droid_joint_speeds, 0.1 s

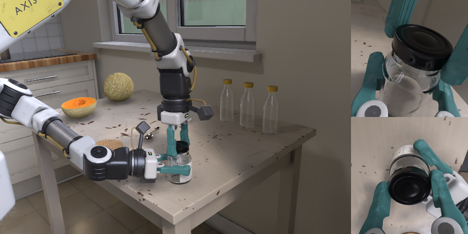R joints 9 51 25 86 -26 49 -82, 529 -104 90, 0 0 -100, -95 -31 0, 49. L joints 30 116 64 97 -38 -47 110, 532 -107 43, 85 -52 -14, -52 -85 1, 62. Torso joints 635. Camera 73 -600 384, 64 70 -31, 73 -68 -4

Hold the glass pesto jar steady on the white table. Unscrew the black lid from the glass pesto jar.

[0.21, 0.09, 0.30, 0.00, -0.32, 0.08, -1.39, 0.45, 0.00, 0.00, 0.00, 0.00, 0.00, 0.00, 0.00, 0.26, 0.000]
